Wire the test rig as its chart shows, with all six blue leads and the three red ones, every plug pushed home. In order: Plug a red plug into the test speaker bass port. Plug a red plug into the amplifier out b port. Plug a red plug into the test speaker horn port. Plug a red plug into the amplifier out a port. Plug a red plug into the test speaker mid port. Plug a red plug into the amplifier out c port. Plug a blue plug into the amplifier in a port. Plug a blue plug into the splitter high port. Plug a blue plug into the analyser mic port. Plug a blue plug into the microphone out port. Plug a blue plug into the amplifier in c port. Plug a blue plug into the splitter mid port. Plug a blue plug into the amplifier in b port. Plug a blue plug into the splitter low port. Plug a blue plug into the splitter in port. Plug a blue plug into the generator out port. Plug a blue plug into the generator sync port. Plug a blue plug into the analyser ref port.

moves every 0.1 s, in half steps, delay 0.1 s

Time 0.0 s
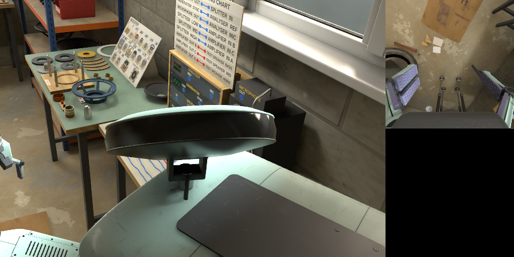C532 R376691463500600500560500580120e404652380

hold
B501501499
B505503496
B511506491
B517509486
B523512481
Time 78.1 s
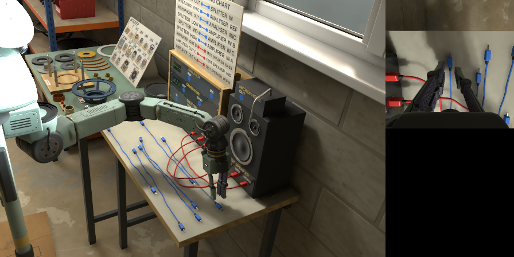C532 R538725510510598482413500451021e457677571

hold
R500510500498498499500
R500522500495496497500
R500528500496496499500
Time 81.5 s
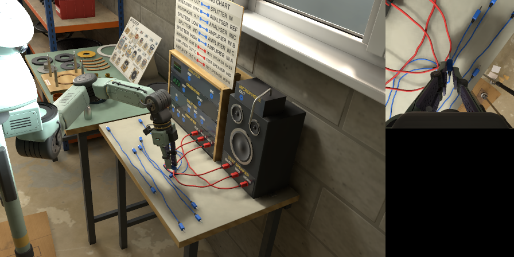C532 R492716540520597490456500410011e407674597

R436486566501470504500
R452490580499472502500
R475496596499472502500
R494504610501472502500e453506497
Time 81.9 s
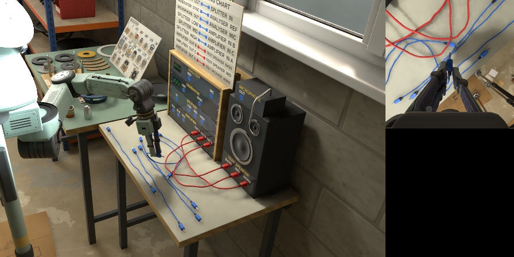C532 R478713554521598494475499403011e387673599

R503508613501472502500e466500497
R505506613502472499500e472498497
R506504615502472499500e480500497
R505506613502474499500e489502499
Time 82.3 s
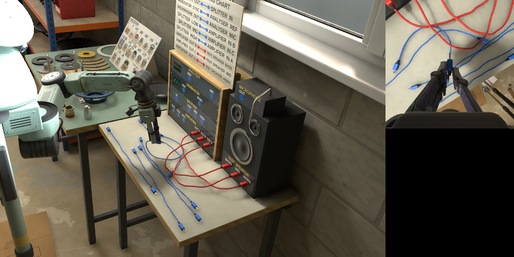C532 R477714577521598498495499400011e378674598

R504506615502472501500e496500499
R504506615502472501500e500498500
R504506617502472499500e506496500
R505504613502474499500e515496502
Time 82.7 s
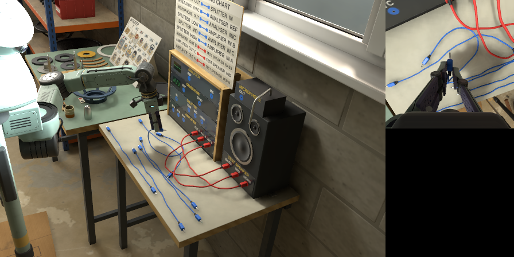C532 R478715601520598502515499401011e377675598

R506506615502472499500e520498503
R507506612502472499500e530496504
R505508613502472499500e532498503
R506508609502474499500e536496502
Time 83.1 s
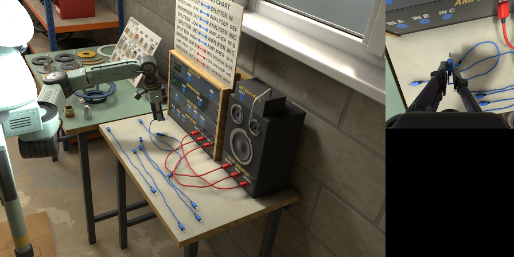C532 R479716625519598505534498406011e381674598

R509510591502478499500
R514514571502484501500
R517518545
R519520522502496499500
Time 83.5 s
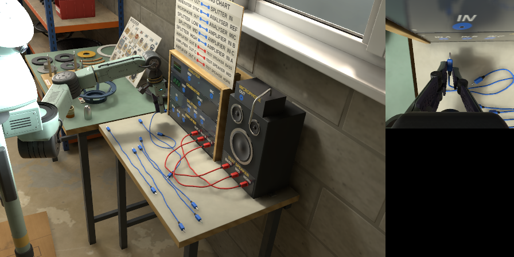C532 R480719645517598508549498413011e390674599

R514514506
R509506502502500499500
hold
hold
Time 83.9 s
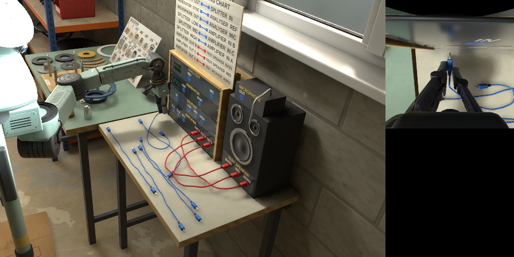C532 R483722648517598509550499413011e394675599

hold
hold
hold
hold
